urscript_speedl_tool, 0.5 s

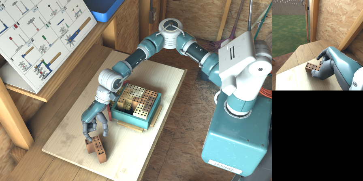R -154 934 584, 19 87 -45, -93 1 -36, 26, tips 15 18 124, 15 74 125, 7 43 74, -10 40 66, -21 39 59. Base. Camera 1077, 0 75 66, 100 1 0

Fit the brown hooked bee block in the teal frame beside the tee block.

speedl(in_tool([-0.008, 0.007, 0.021, 0.00, 0.00, -0.02]), a=5)
rq_move(177)
set_thumb([0.000, 0.000, 0.000])
set_index([0.000, 0.000, 0.000])
set_middle([0.000, 0.000, 0.000])
set_ring([0.000, 0.000, 0.000])
set_little([0.000, 0.000, 0.000])
set_base([0.000, 0.000, 0.000])
